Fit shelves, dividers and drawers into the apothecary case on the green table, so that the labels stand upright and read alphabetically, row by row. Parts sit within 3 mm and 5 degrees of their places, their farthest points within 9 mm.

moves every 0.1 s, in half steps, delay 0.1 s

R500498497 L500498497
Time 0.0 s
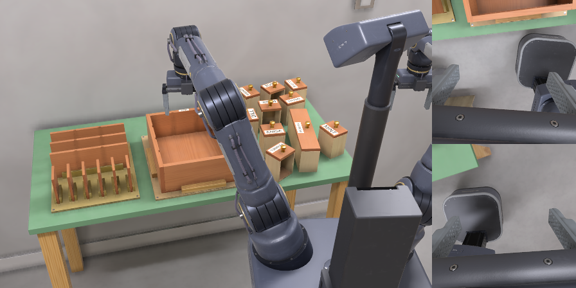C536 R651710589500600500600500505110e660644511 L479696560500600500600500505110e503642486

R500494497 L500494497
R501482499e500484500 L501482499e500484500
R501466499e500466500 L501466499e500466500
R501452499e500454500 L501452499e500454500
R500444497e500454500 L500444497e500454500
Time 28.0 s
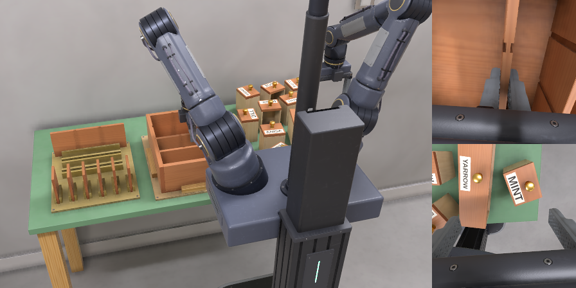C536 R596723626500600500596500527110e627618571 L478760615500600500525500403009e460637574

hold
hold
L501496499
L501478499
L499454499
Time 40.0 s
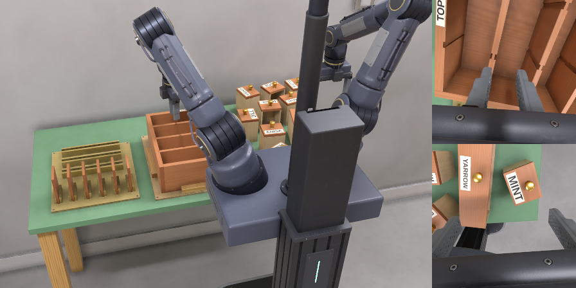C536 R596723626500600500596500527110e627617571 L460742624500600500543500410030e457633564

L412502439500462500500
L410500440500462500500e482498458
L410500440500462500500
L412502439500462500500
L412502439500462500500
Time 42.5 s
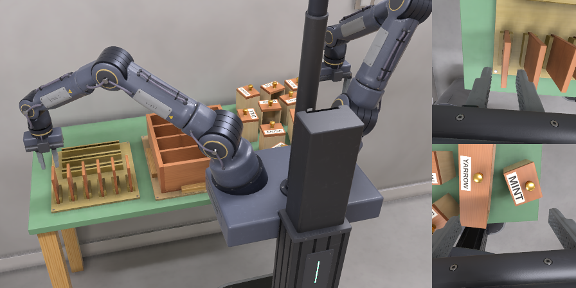C536 R596723626500600500596500527110e627617571 L367749562500600500597500525030e432651542

hold
L504496498
L506496500
hold
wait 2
L501516499
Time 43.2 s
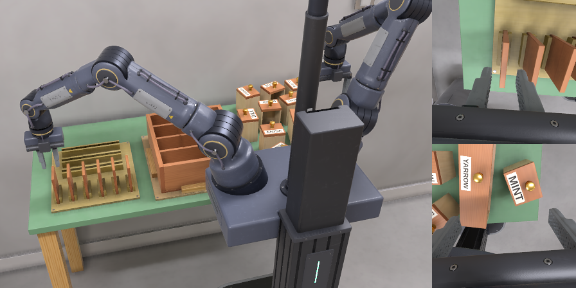C536 R596723626500600500596500527110e627617571 L368748562500600500597500525030e433650542

L503534497500498500500
L504546498
L501544499
L501542499
L501532499
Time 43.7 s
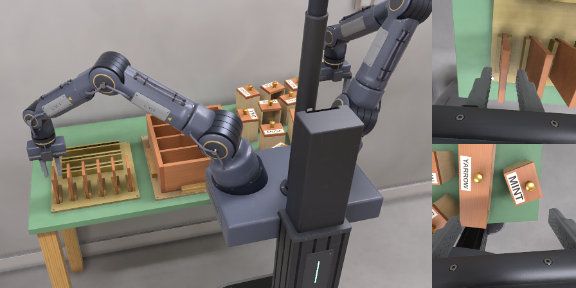C536 R596723626500600500596500527110e627617571 L368758562500600500597500526030e430655543

L504520498
hold
hold
L501496499500500500470
hold
hold
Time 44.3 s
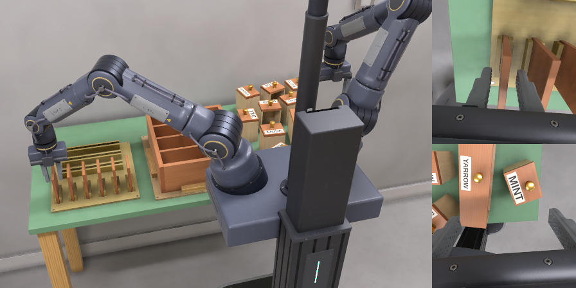C536 R596723626500600500596500527110e627617571 L368762562500600500597500526030e429657544

L503498500
hold
hold
hold
hold
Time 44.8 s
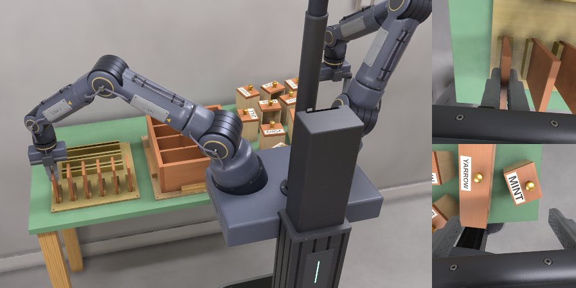C536 R596723626500600500596500527110e627617571 L368762562500600500597500526008e429657544

L501476499
L501450499
L501418499
L504400498
L510388504
